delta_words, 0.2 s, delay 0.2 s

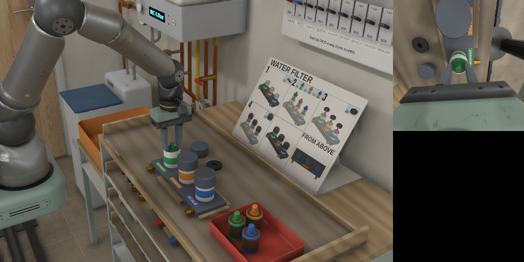R -73 651 1143, 0 100 0, -87 0 -50, 32. Camera 752, 0 47 88, 100 0 0

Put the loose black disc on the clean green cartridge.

R right 2 up 17
